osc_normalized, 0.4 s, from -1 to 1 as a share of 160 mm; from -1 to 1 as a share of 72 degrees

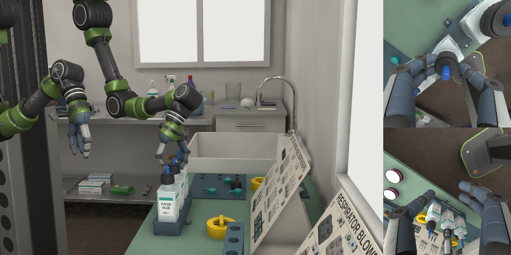R 391 -195 282, 0 0 -100, -91 42 0, 41, tips 0 -30 145, 12 29 147, -12 28 146. L 542 67 186, 2 1 -100, -46 -89 -2, 33, tips 0 26 145, 12 -24 146, -12 -25 146. Base. Camera 1266 -1051 592, -49 85 -20, 87 50 -2

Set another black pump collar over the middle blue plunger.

[0.000, 0.000, 0.000, 0.000, 0.000, 0.000, 0.34, 0.000, 0.000, 0.000, 0.000, 0.000, 0.000, 0.000, 0.000, 0.000, 0.000, 0.000, 0.000, 0.000, 0.000, 0.000, 0.40, 0.000, 0.096, 0.020, 0.000, -0.076, 0.012, 0.000, -0.076, 0.011, 0.000, 0.000, 0.000]
